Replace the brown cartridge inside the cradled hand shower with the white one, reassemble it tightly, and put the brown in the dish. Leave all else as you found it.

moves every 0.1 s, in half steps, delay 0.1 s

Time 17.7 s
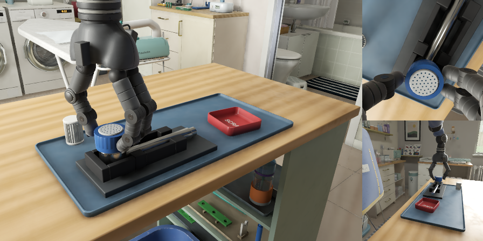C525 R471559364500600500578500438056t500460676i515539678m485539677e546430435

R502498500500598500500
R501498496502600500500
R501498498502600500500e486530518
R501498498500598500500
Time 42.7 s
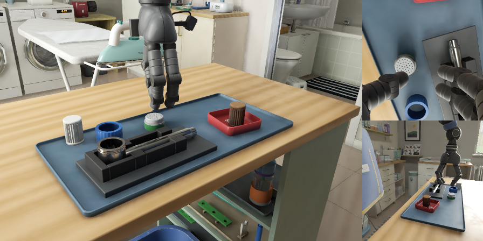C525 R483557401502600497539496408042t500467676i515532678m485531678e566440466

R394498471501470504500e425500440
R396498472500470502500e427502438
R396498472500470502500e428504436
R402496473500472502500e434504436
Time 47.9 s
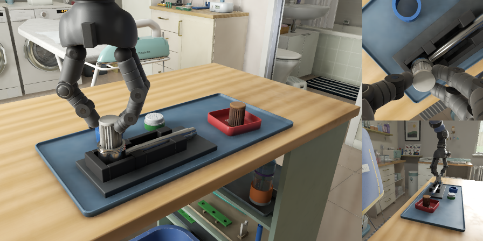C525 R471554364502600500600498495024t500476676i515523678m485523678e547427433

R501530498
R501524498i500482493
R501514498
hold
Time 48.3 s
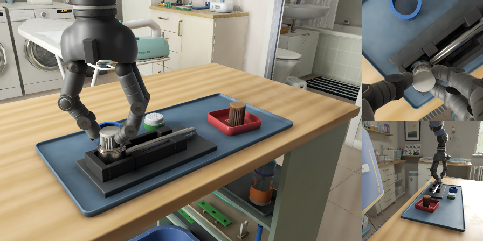C525 R471558364503600500600497495024t500476676i515522678m485523678e545430434

hold
R501500496t500516494i500487495m500487496
R501498496t500506499i500495499m500495499
R501496498t500499500i500501500m500501500
R501492498t500498500i500502500m500502500
R501480498t500497500i500503500m500503500
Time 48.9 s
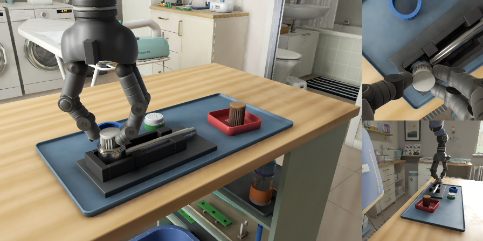C525 R471558364503600500600497495029t500473676i515524678m485524678e545430434

R507468496i500503500m500503500
R526470496
R542484496t500499500i500503500m500502500
R536506497t500499500m500502500
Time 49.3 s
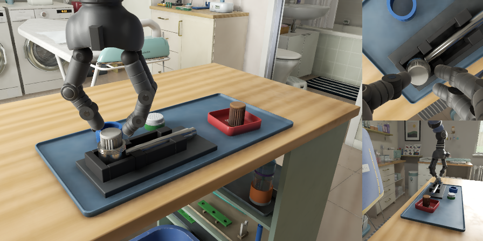C525 R475553364502600500600498495033t500471676i515527678m485527678e548427435

R522524499t500499500e499510511
R510530498t500499500e491514504
R503528497e486516503
R501518496
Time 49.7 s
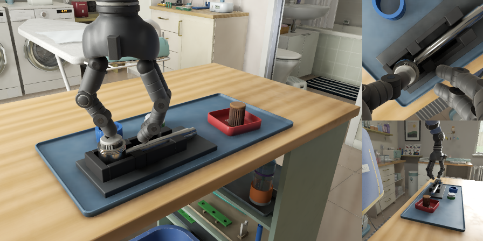C525 R479557364501600500600499495035t500471675i515529678m485529678e549428437

Rt500498502
Rt500497502
hold
R501514498t500497502
R501506498
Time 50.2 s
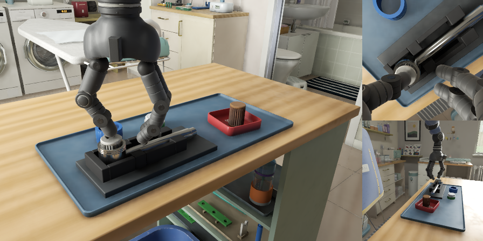C525 R479557364500600500600500495035t500471675i515529678m485529678e550428438

R503500497t500496503
R501498498
R500496498499498496500
R500486502499494496500t500497501
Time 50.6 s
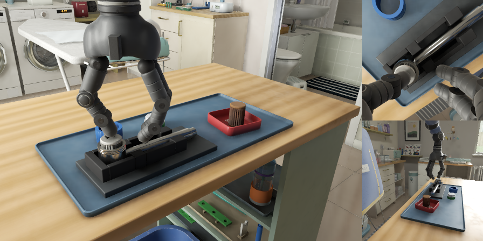C525 R479556364502600500600498496037t500469678i515529678m485529678e550428438

R502476508500488498500t500494500i500503500m500503500
R505478528500478500500t500491499i500510500m500510500
R508488548502472500500t500493499
R509498562500468500500e533488523
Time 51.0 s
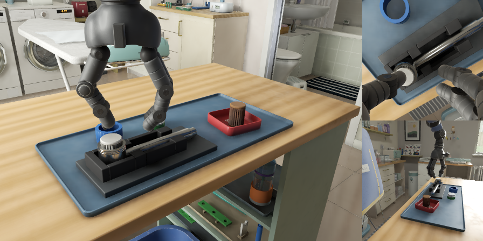C525 R480553370502600500599498510053t500461677i515536678m485536678e555425440

R510508564500466500500
R510516564500464500500
R510518564502464500500
R510518564502464500500
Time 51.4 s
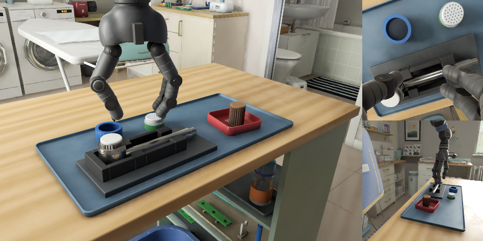C525 R481555382502600500595498533056t500460677i515539678m485538678e560424444

R510516564500466500500
R510518564500466500500e527502524
R510518565502466500500
R509516562502466501500
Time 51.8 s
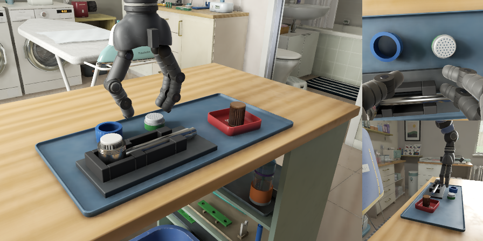C525 R484560399503600501581497558057t500460677i515539678m485539678e567424451

R508514558500468502500
R507512546500474500500
R505508530502482500500
R501502512
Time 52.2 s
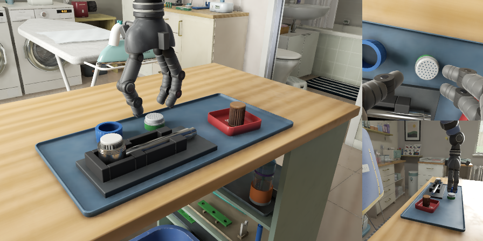C525 R485563409502600501568498573057t500460677i515539678m485539678e571425455

R500498502
R501498498500500500500
R501498498
R501500498
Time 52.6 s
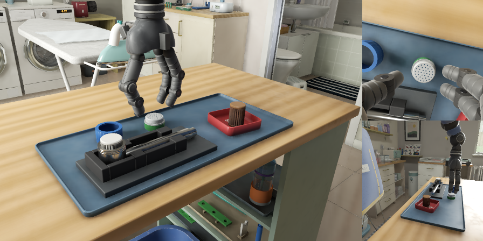C525 R485563410502600501567498574057t500460677i515539678m485539678e571425455

R500512498
R501528498
R501540498e479520505
R501544498t500505500i500496500m500496500
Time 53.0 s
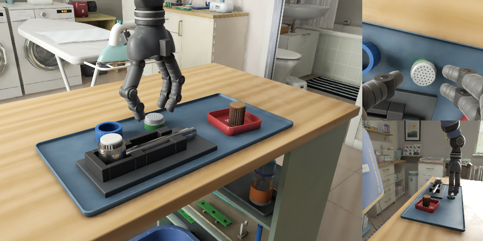C525 R485567410502600501568498574057t500460677i515539678m485539678e570427456

R501532496t500506500i500495500m500495500
R501518498t500506500i500495500m500495500
R501506498500496500500t500506500i500495500m500495500
R501502498500494500500t500506500i500495500m500495500
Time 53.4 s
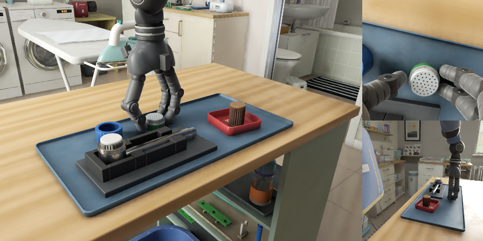C525 R485574410502600501567498574045t500466677i515533678m485533678e566430457

Rt500506500i500495500m500495500
Rt500507499i500495500m500495500
Rt500502499i500495500m500495500
Rt500505498i500498499m500498499
R502498500t500509498i500497499m500497499
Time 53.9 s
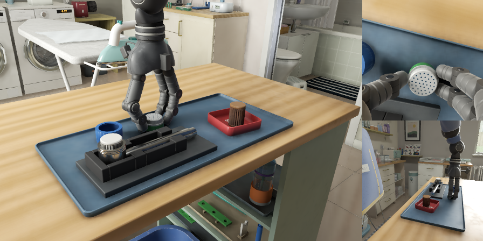C525 R485574410501600501566499575039t500467677i515528678m485528679e567430457

R501484498502496500500t500513497i500495498m500495498
R500466492502492500500t500511497i500494498m500494498
R498446474502480500500i500493498m500493498
R492434452502470500500m500492498e504458458
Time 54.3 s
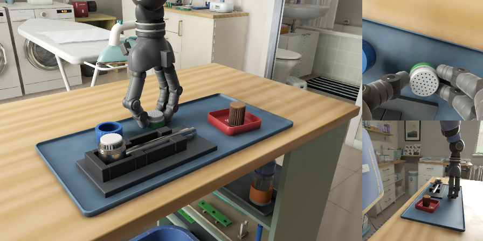C525 R485569409501600502562498578037t500470677i515530678m485529678e568426455

R486442429502466500500t500508498e491460447
R485456415500464498500e478470444
R483468409500462498500e472478445
R483472409500462500500e472480445
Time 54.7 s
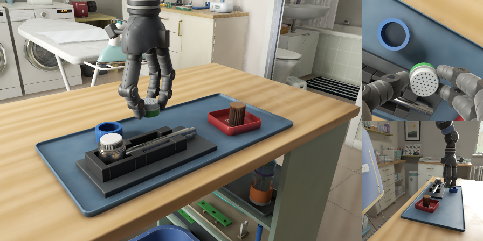C525 R483558394501600503540497592037t500470677i515530678m485529678e565419442

R485474407500464500500e471482443
R483472407498464500500e473484443
R484476411498466500500
R486486419498470500500
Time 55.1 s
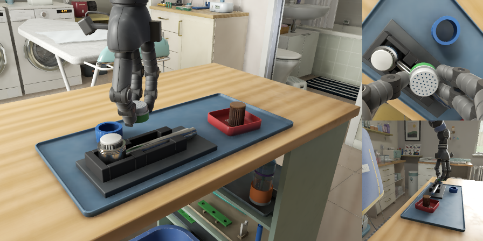C525 R479554377501600503517497598037t500470677i515529678m485529678e561415432

R491496440500476500500
R495504464500484500500
R498504484
hold
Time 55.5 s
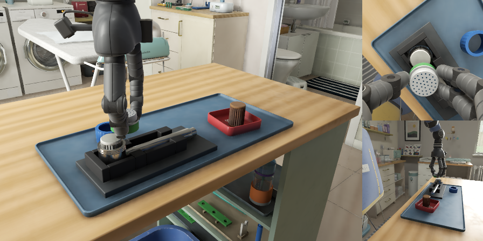C525 R477553364500600503498497600037t500470677i515529678m485529678e556414423

hold
hold
R488502495
R478506493
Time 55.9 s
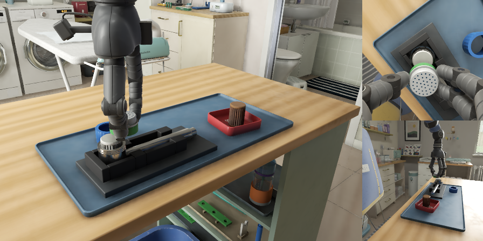C525 R477553364500600503498497600037t500470677i515529678m485529678e555414423

R474510494
R478510495
R487508497
R495506497
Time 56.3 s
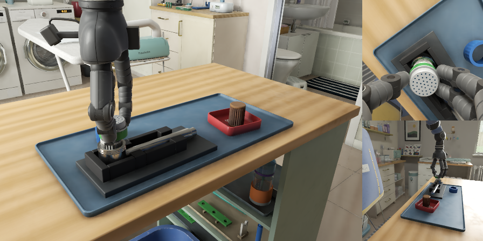C525 R472555363500600503498497600037t500470677i515529678m485529678e551417421

R500504498
R501506498
R501508498
R501510498
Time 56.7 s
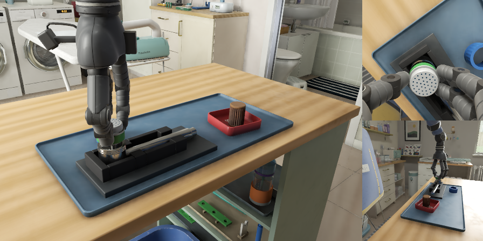C525 R472557363500600503498497600037t500470677i515529678m485529678e551417422

R501510498
R501510498
R500506498
hold
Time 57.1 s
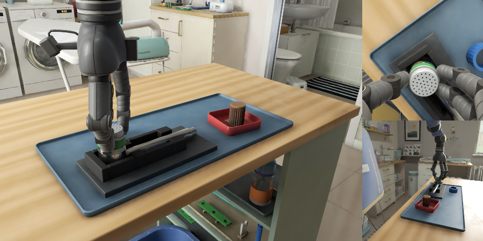C525 R472559363500600503498497600037t500470677i515529678m485529678e549418422

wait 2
Rt500504499i500496499m500496499
R501498498t500500501i500499500m500499500
R501496498t500499500i500502500m500502500
R501492496t500498500i500503500m500503500
R499478496t500497499i500504500m500504500e509490496
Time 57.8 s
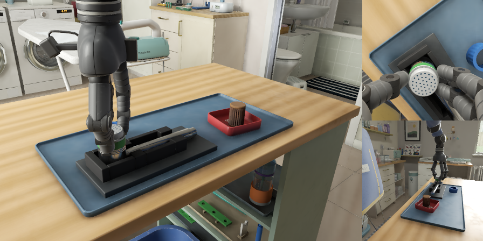C525 R472559363500600503498497600041t500467677i515531678m485531678e550418422

R500462500t500493500i500507500m500507500e517482496
R498448509500508500500t500494500i500505500e526480504
R494444524498516500500t500497500m500503500e528484514
R485464553498522499500t500495500i500505500m500505500
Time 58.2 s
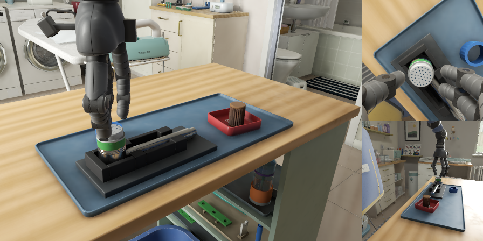C525 R471550366500600502504498600053t500461677i515537678m485537678e555414423

R477488580498526500500
R474516595500530500500
R474530595500532500500
R480548577500530500500
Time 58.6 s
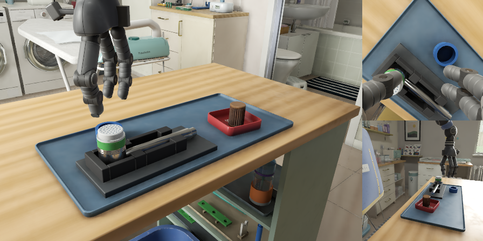C525 R466551385501600500525499597061t500457677i515541678m485541678e557419433

R486556557500526500500
R491550531500518502500
R497536511500512502500
R500518500
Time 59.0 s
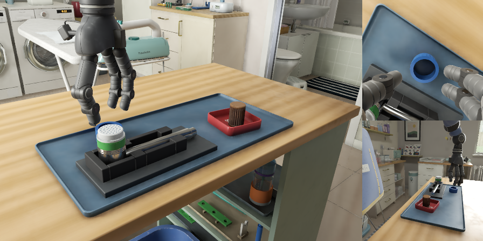C525 R463562394500600499539500592061t500457677i515541678m485541678e554426440

hold
hold
hold
hold
R500512498e491506498
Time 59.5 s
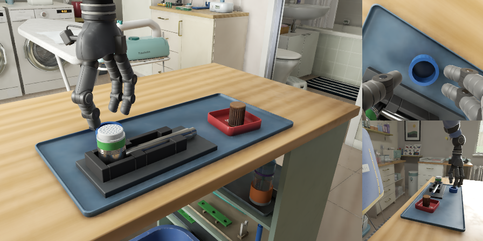C525 R464563394500600500540500592061t500457677i515541678m485541678e553427441

R500526498
R499538496
R499540496t500505500i500496500m500496500
R499530496i500495500m500495500
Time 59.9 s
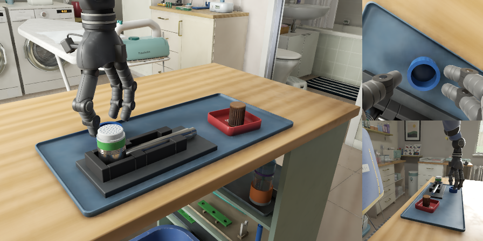C525 R463569394500600500540500592061t500457677i515541678m485541678e550430441

R500516498t500506500i500495500m500495500
R501504498500498500500t500506500i500495500m500495500
R501500498500496500500t500506500i500495500m500495500
Rt500501500i500495500m500499500
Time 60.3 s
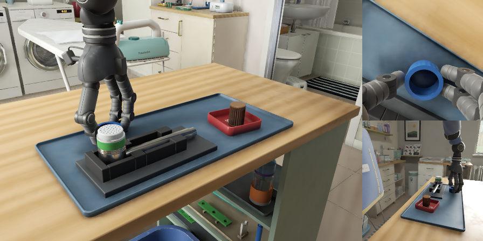C525 R463573394500600500539500592049t500464677i515535678m485536678e549431441

Rt500507498i500496499m500495499
Rt500519494i500487496m500486496
Rt500530489i500479494m500478494
Rt500531488i500476493m500476493
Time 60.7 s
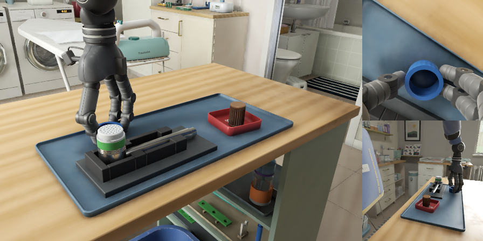C525 R463573394500600500538500593046t500466677i515534678m485535678e549431441

R501496498500498500500t500531489i500476493m500475493
R501480498500494500500t500530489
R501462496500490500500
R500440492500480500500
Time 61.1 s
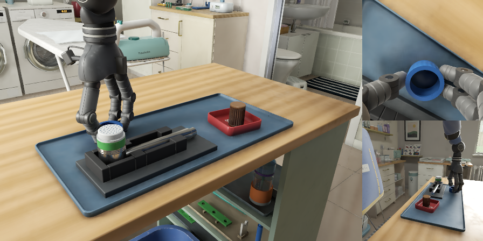C525 R463572394500600499536500593044t500467676i515534678m485534678e550431441

R502426485500468500500e527452468
R507422471500462500500e529448460
R512428458502462500500
R515444445502462500500
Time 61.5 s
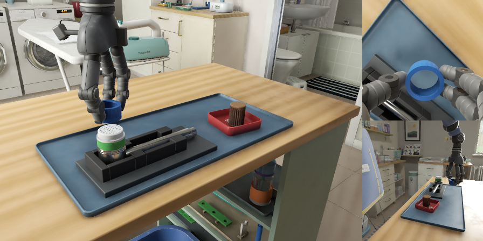C525 R464557391500600499516501599044t500467676i515534678m485534678e556421435

R516456434500462500500
R521466427500462498500
R522474424500462498500
R520486425500464500500
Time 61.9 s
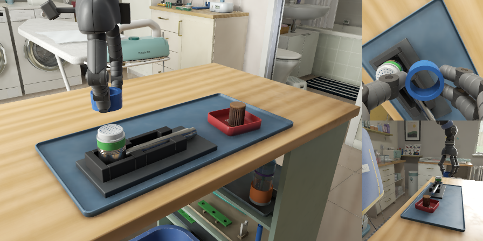C525 R468547376500600500484500599044t500467676i515534678m485534678e559412424

R518498432498468500500
R514512451498474499500
R508518473500482498500
R501514489
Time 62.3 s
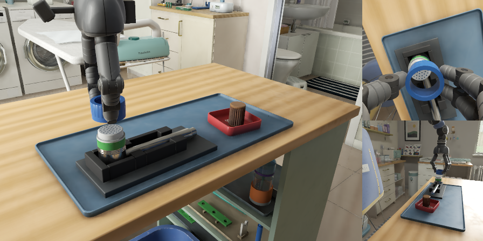C525 R472548364500600500463500593044t500467676i515534678m485534678e557411419

hold
R501498498498500500500
hold
R501500496500498500500
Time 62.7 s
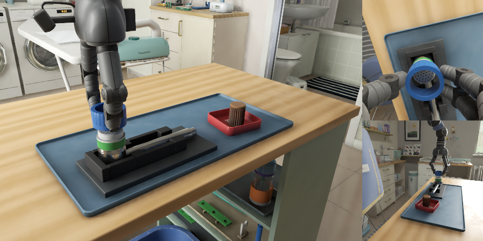C525 R472549363501600500461500592044t500467676i515534678m485534678e557411419

R499506496500488502500
R499514496500478502500
R501518498500480500500
R503518497500488500500e489504490
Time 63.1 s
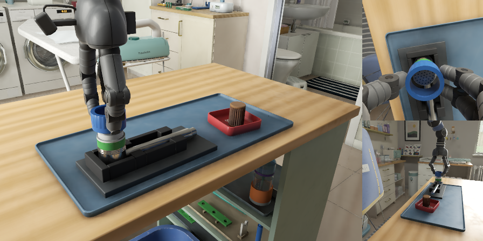C525 R471551363500600500454500589044t500467676i515534678m485534678e556411419

R501518498e490504492
R501518498500498500500e487510499
R501518498e484514504
R500518498e484512504
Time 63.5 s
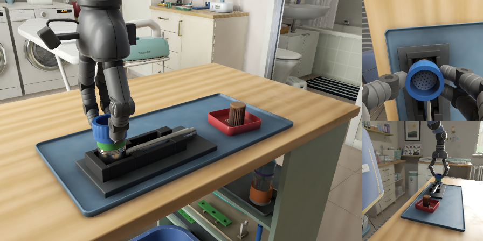C525 R472555363500600500449500586044t500467676i515534678m485534678e555412418

R500516498e486512503
R501514498e488512503
Re492508502
R500500498
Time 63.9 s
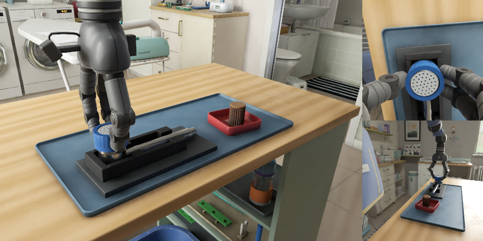C525 R472559363500600499449501586044t500467676i515534678m485534678e552414418

hold
hold
R499500496500520500500
R499500496500544500500
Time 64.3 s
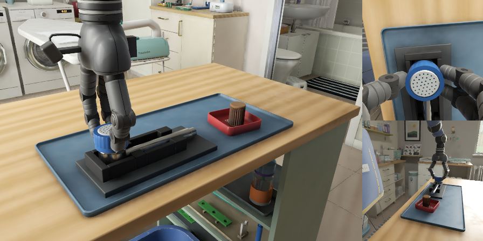C525 R472559363500600500453500588044t500467676i515534678m485534678e552415419

R499500496500570500500
R499500496500592500500
R500500498500602500500
R500500498500604500500e483534531
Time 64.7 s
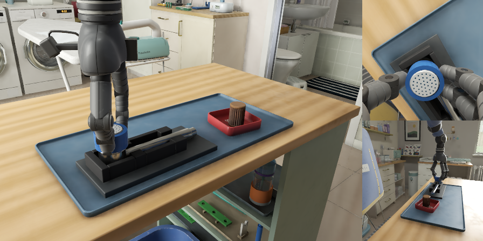C525 R471559363500600500513500599044t500467676i515534678m485534678e549420426

R500500498500604500500
R500500498500604500500
R500500498500602500500e485534531
R500500498500602500500
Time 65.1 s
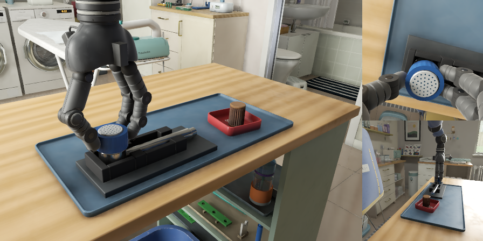C525 R471559363500600500571500570044t500467676i515534678m485534678e547425430

R500500498500602500500
R500500498500604500500e487534530
R501500498500602502500
R501500498500600502500
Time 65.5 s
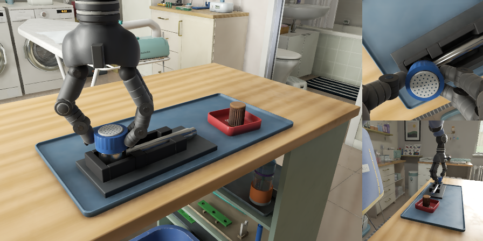C525 R471559364500600500600500493044t500467676i515534678m485534678e544433437

R501500498500598500500e487532524
R501500498500598500500
R501500496500598500500
R501500496500598500500e488532517
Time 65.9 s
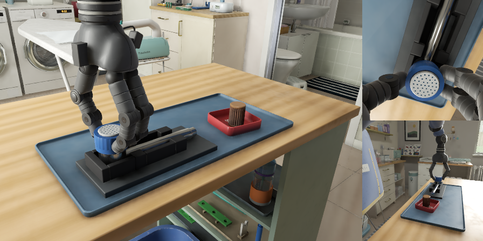C525 R471560364500600500570500428044t500467676i515534678m485534678e542440442

R501500496500598500500
R501500496500598500500
R501500496500598500500e489528513
R500500494500598500500
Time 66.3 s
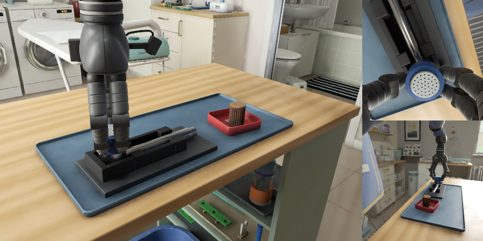C525 R472560364500600500514500401044t500467676i515533678m485534678e540444445

R500500494500598500500
R500500494500598500500e488528511
R499500494500598500500
R500500494500598500500
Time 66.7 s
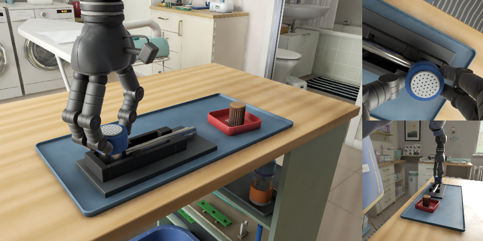C525 R472560364500600500437500422044t500467676i515533678m485534678e538451448

R500500494500598500500e490526509
R499500494500594500500e493514504
R499500494500576500500e502486491
R499500494500554500500t500521493i500483495m500482495e512462483
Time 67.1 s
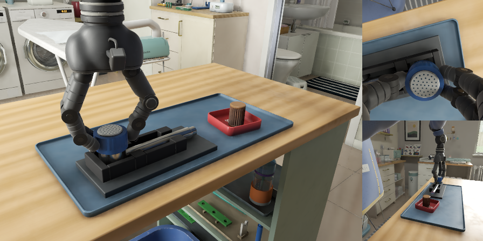C525 R472560364500600500403500477044t500467676i515533678m485534678e537452448

R499500494500534500500t500506499i500495499m500495499e514462482
R499500496500518500500t500499500i500501500m500501500e511472487
R500500498500502500500t500499500i500503500m500502500e508478490
R500500498500484500500t500498500i500504500m500504500e508478490
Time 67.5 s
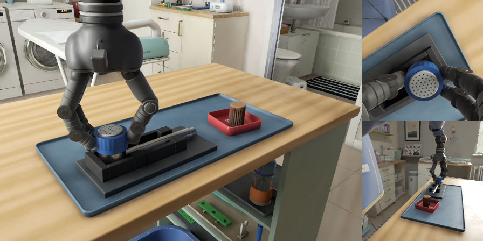C525 R472560363500600500400500493048t500464676i515534678m485535678e540445445

R500500498500460500500t500497500i500505500m500504500
R500498498500436500500i500503500e508482492
R500496500500418500500
R500496498500408500500t500498500e511474487
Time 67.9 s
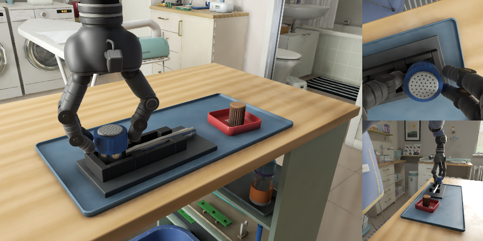C525 R472560364500600500412500452055t500461676i515538678m485539678e541440442

R500498498500406500500
R500498498500408500500e505492495
R500498498500408500500
R500498498500404500500
